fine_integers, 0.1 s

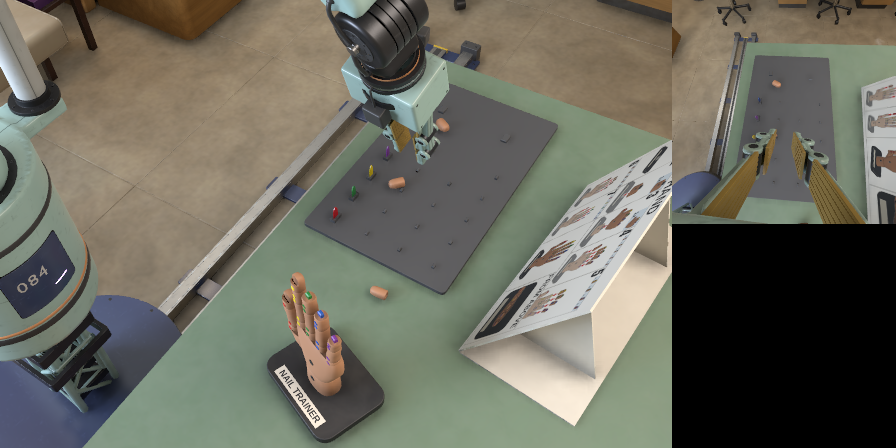R 593 461 152, -4 36 -93, 99 -8 -7, 32. Base. Camera 972 -275 968, -37 51 -78, 84 55 -5
59349,46091,15204,-20882,-19022,-3174,3226,0,0,0

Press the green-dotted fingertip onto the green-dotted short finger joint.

59237,48993,14462,-19079,-20568,-3086,3225,3,5,0
